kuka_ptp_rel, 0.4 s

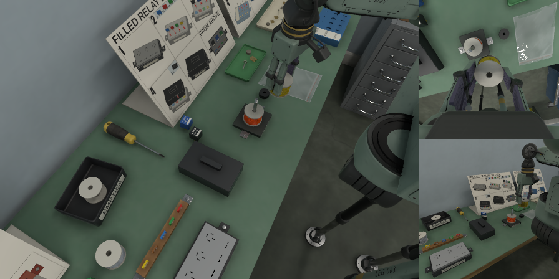R joints 103 111 -58 127 -53 101 -129, 487 -158 164, -1 0 -100, -30 -96 1, 53. Torso joints 509. Base. Camera 403 374 694, 26 -46 -85, -88 -48 -1

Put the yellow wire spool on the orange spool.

PTP_REL {A1 -9.87, A2 0.41, A3 -3.84, A4 -1.89, A5 -2.50, A6 -1.75, A7 6.55}
GRIP(43.7)
SET_torso({t1 -1.5})
